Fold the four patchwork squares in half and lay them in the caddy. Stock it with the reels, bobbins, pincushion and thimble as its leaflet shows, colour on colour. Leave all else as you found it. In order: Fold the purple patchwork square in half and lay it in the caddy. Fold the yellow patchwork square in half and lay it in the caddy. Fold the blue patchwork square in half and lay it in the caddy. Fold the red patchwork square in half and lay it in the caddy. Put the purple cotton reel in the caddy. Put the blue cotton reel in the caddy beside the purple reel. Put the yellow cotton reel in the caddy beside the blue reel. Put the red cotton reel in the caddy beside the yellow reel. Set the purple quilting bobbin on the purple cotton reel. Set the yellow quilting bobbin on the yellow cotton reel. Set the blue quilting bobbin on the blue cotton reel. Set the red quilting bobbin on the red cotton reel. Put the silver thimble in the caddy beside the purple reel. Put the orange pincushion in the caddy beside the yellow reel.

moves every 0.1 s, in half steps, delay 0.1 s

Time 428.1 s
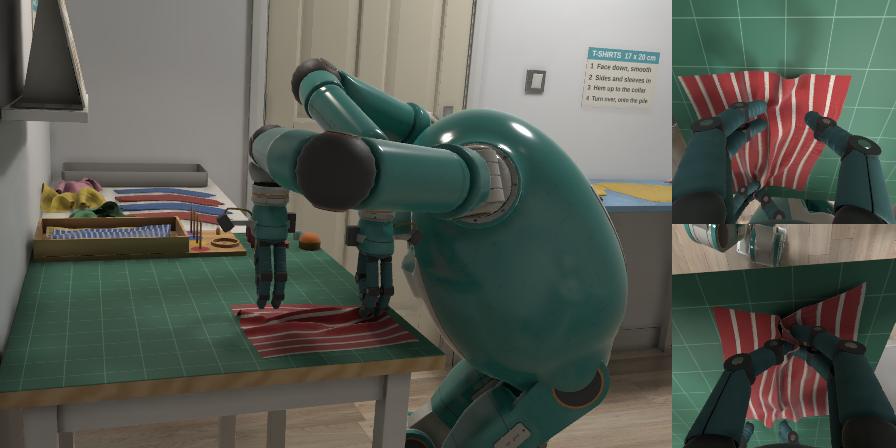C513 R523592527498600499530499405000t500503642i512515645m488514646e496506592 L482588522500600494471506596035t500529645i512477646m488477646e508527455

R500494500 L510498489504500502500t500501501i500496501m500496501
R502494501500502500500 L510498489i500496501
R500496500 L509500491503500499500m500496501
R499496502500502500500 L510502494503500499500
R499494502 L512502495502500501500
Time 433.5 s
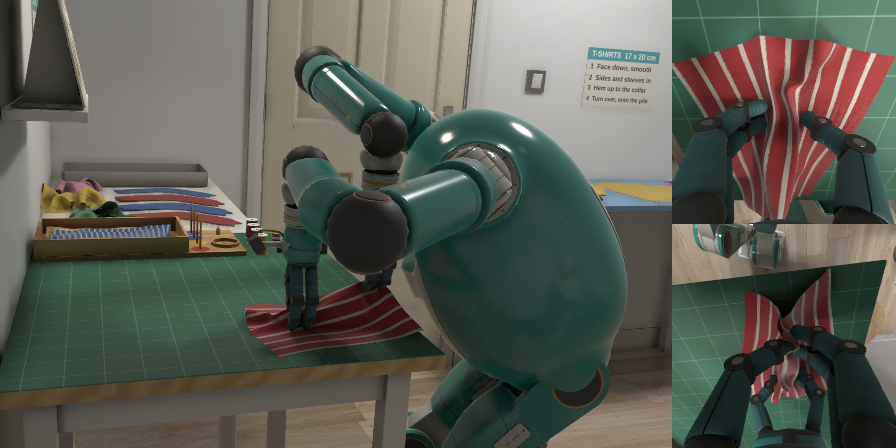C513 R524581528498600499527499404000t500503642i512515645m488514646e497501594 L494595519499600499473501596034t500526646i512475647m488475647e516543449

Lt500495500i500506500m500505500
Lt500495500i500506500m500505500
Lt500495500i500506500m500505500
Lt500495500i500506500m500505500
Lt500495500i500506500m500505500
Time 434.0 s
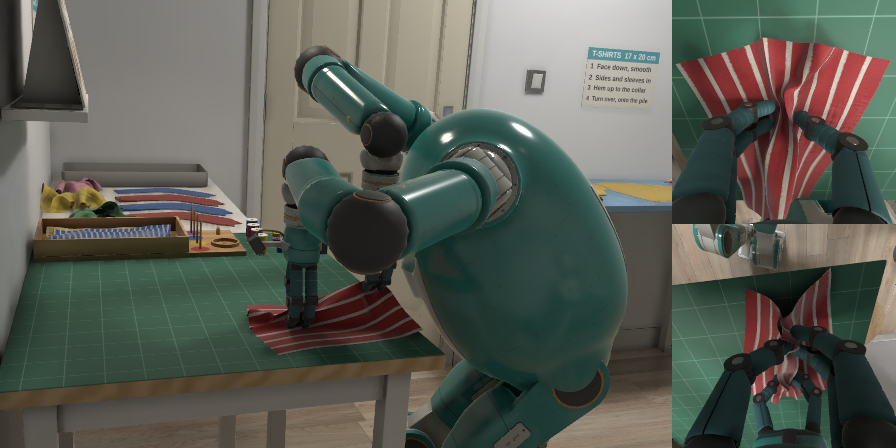C513 R524581528498600499527499404000t500503642i512515645m488514646e497501594 L494595519499600499473501596020t500519646i512483647m488481647e516543449

Lt500495500i500506500m500505500
Lt500495500i500506500m500505500
Lt500495500i500506500m500505500
Lt500495500i500506500m500506500
Lt500495500i500506500m500506500
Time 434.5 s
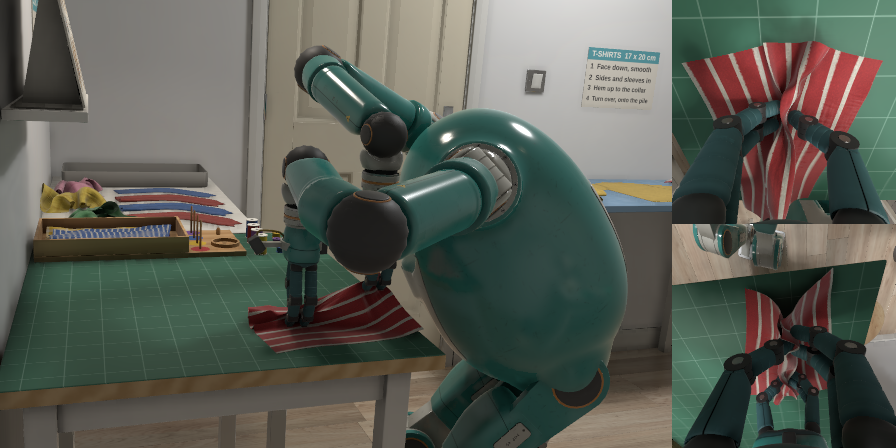C513 R524581528498600499527499404000t500503642i512515645m488514646e497501594 L494595519499600499473501596003t500511646i512492647m488489647e516543449

Lt500495500i500506500m500506500
Lt500494499i500507499m500506499
Lt500497499m500507499
Lt500498499i500505498m500508499
Lt500496499m500503499
Lt500486494i500512495m500510495
Lt500477488i500519491m500517491
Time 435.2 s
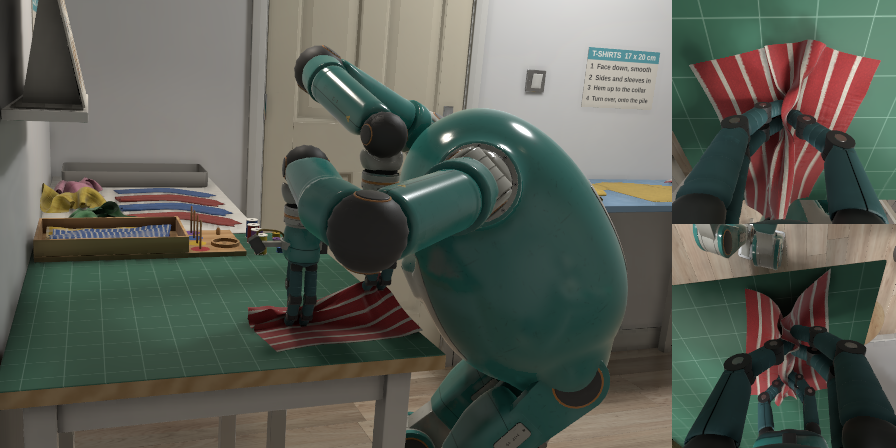C513 R524581528498600499527499404000t500503642i512515645m488514646e497501594 L494595519499600499473501596000t500511647i512495648m488493648e516543449

Lt500471483i500524487m500522488
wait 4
L500500500
hold
hold
L500498500
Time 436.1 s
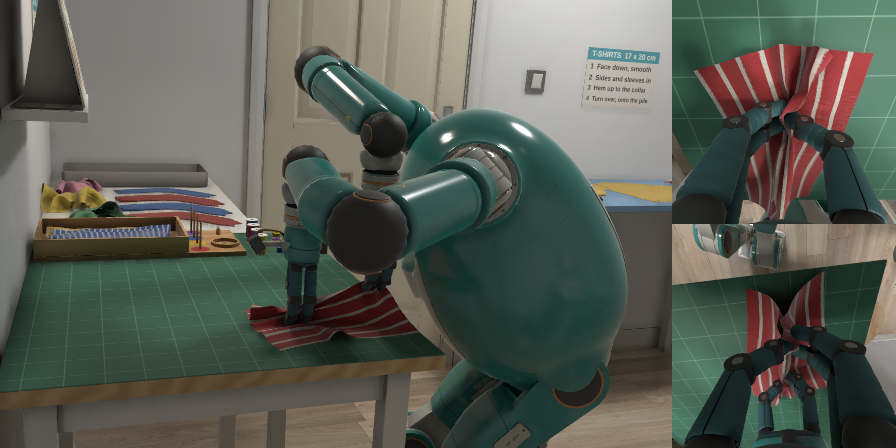C513 R524581528498600499527499404000t500503642i512515645m488514646e497501594 L494595519499600499473501596000t500508646i512496648m488495647e516543449

hold
hold
hold
R500498500 L498494499499500502500e497516501
R499496502 L496486498e495534504
R499494502 L496478498500500504500e494552511
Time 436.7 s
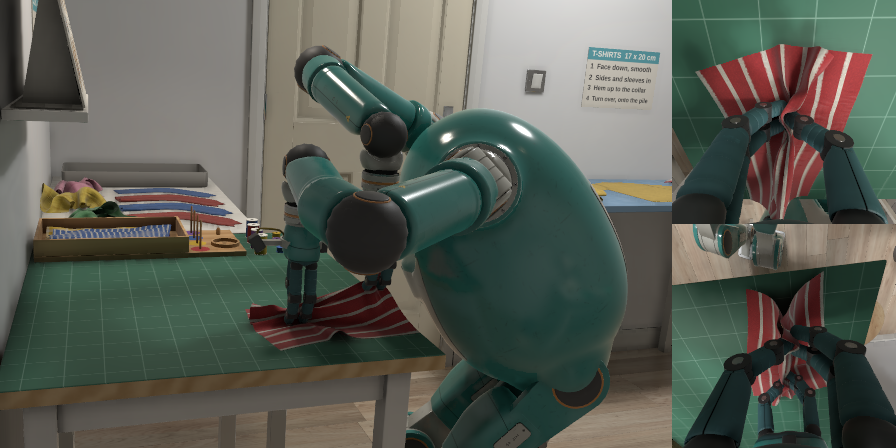C513 R524581528499600499527499404000t500503642i512515645m488514646e497501595 L494594519498600498473501596000t500508646i512496648m488495647e516547449

R499490502499500502500 L494472499499500506500e486562518
R499490502 L493468496498500508500e482554522
R497486501499500502500 L491462495498498508500e483524520
R497480501500500504500 L490458497497498510500e483492511
R496478503499498506500e499496506 L490456497497500510500e487464504
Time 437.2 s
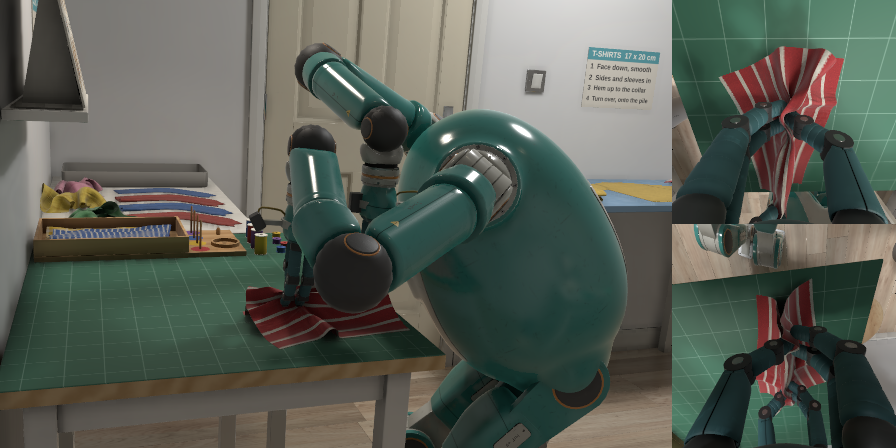C513 R523578528497600498527499404000t500503642i512515645m488514646e497498596 L492585518491600497472500596000t500508646i512496648m488495647e512555453

R493476501499498506500e491506509 L492456498496500507500e489450494
R488474501500498504500 L489456499498498508500e497440494
R487474500499498506500 L488460498498498508500e502442492
R487474500499498506500 L486464497499498506500e505446494
R484478501500500504500 L483470498499500506500e505458494
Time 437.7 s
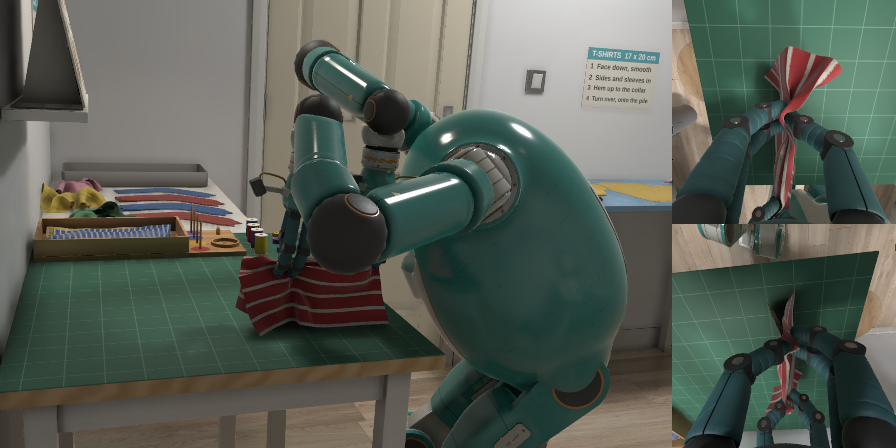C513 R520571528491600497529500404000t500503642i512515645m488514646e497496598 L489573518483598495471500596000t500508646i512496648m488495647e511540452

R477484501500500504500 L479476498500500504500e506462497
R470486500 L471478499501498503500e506464497
R466484500500498504500 L464480499501498503500e503468499
R461486502 L460482499500500504500e496480503
R456488502 L457484500500500504500e492482507
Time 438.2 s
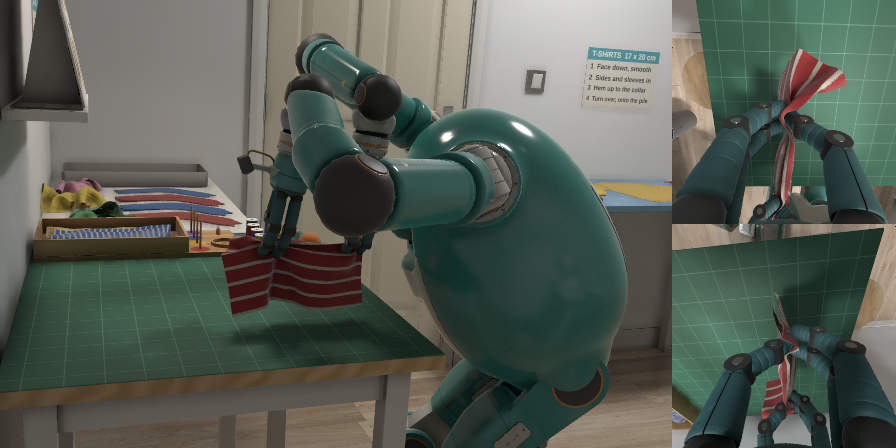C513 R513566528487599497530501405000t500503642i512515645m488514646e496495601 L481567517480598494470499596000t500508646i512496648m488495647e511532452

R453488503501500503500e495502506 L454484501e494480508
R453492503500498504500e492504511 L454488501501498503500e494480508
R455496504 L456492502500498504500e493486505
R456496502501500503500 L457494500500500504500e488496510
R456496502500500504500 L457496500500500504500e486504510
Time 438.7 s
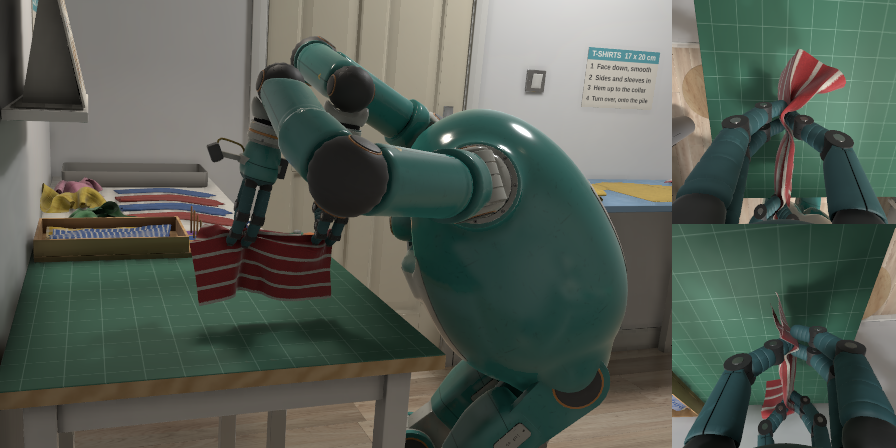C513 R500564529485599497530501405000t500503642i512515645m488514646e494496604 L469563517477597494470499595000t500508646i512496648m488495647e509528454

R459500501 L459498501e485506512
R461500502499498502500 L460498504501498503500
R460500504500498504500 L458498503500498504500
R458498503 L459498501500500504500
R458500503 L459500501
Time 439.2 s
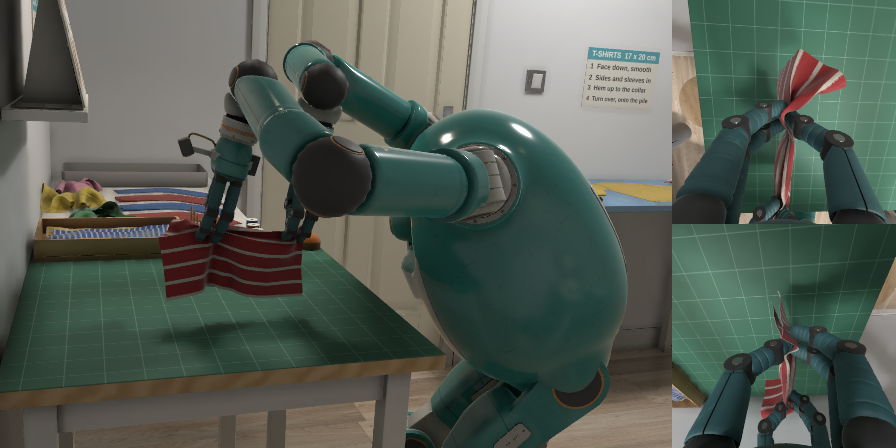C513 R488563530482598497531502405000t500503642i512515645m488514646e491499606 L457562517474596494469498595000t500508646i512496648m488495647e504530458

R458500503501500503500 L458500503501500503500
R457500505500500504500 L458498503500498504500
R458500503 L458498503
R460500504499498502500e497502505 L458498503500500504500
R458500503499498502500 L458500503
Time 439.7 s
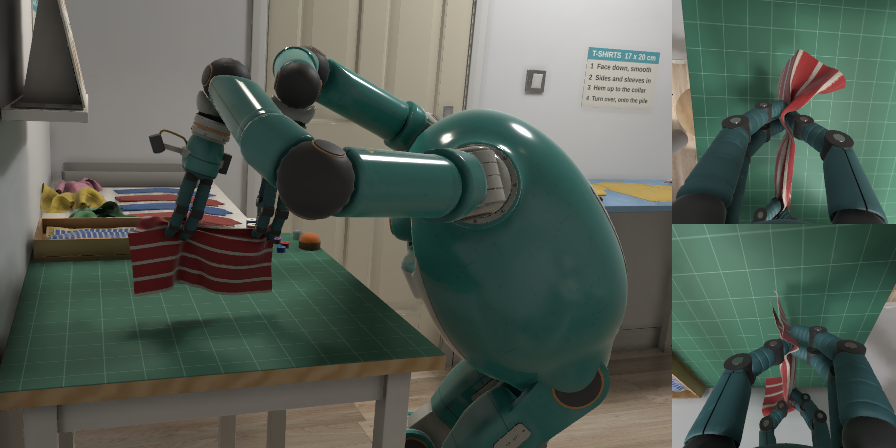C513 R476563530480598497531503405000t500503642i512515645m488514646e490501607 L445562518472596494468497595000t500508646i512496648m488495647e499531462

R458498503500500504500 L458500503
R462500503 L461500505499498502500
R470500502499498502500 L467498503498498504500
R477500501499498502500 L477498501
R483500502 L484500501
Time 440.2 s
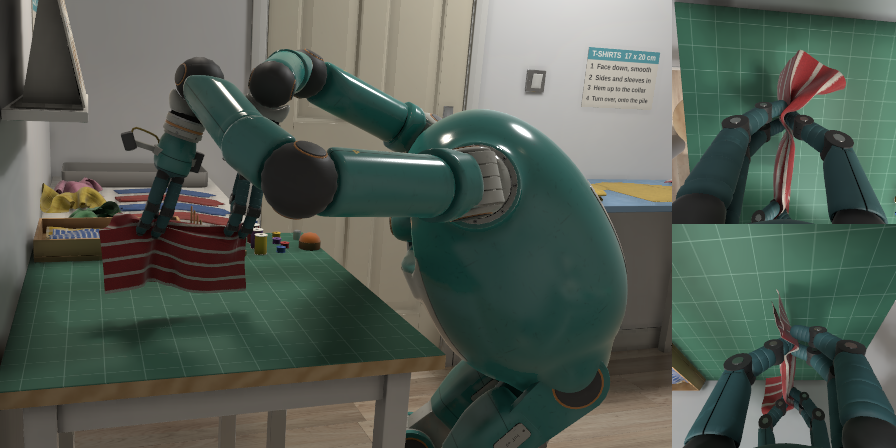C513 R466563531478598496532503405000t500503642i512515645m488514646e489503608 L435562518470595493468497595000t500508646i512496648m488495647e495532467

L491500500
R497500501 L497500501
hold
hold
hold
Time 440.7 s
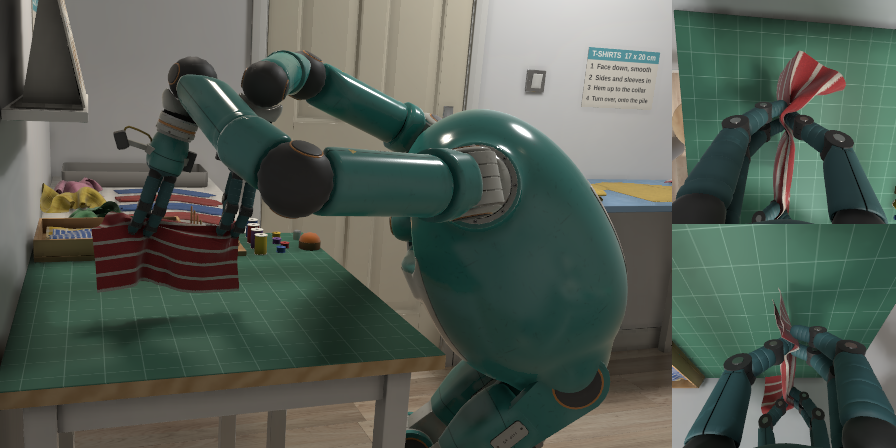C513 R464563531478597496532503405000t500503642i512515645m488514646e488503608 L433562519470595493468497595000t500508646i512496648m488495647e494532467

B501498500
B502494500
B504489500
B506484500
B507479500
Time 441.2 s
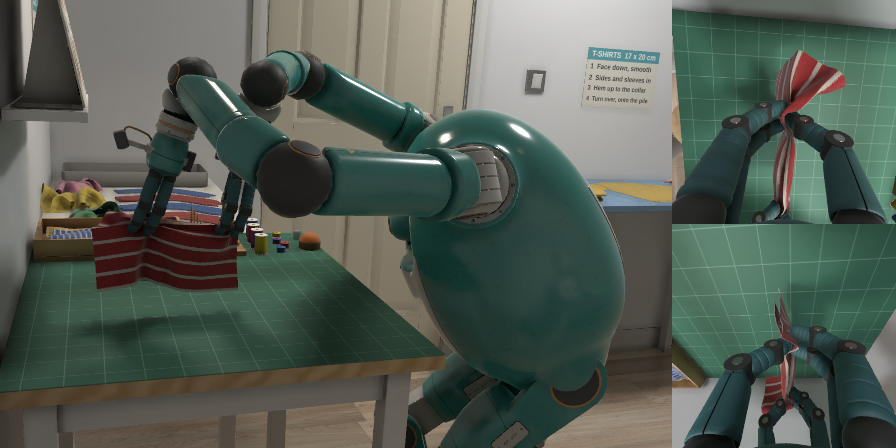C513 R463563534478597496532503405000t500503642i512515645m488514646e487503612 L432562522469595493468497595000t500508646i512496648m488495647e493532472

B508475500
B510472499
B511470499
B512467500
B513465500
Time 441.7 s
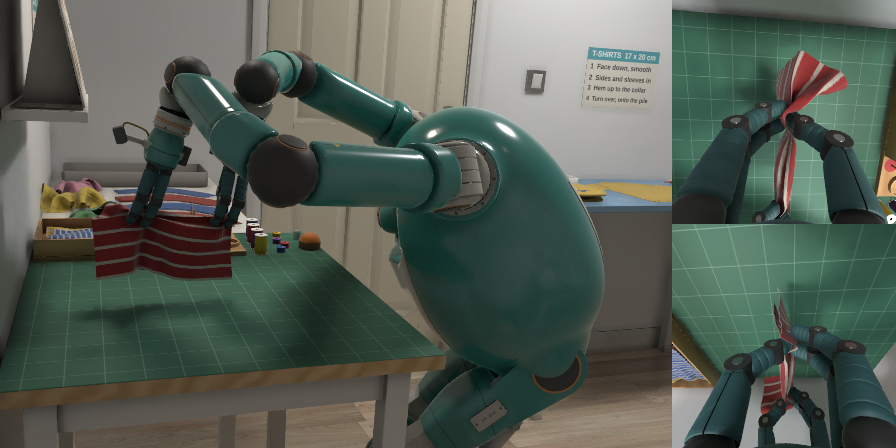C513 R458563550478597496532503405000t500503642i512515645m488514646e481503628 L427562537470595493468497595000t500508646i512496648m488495647e487532488

B513464500
R500500500 B513464500
B513464500
B512465499
B511467499
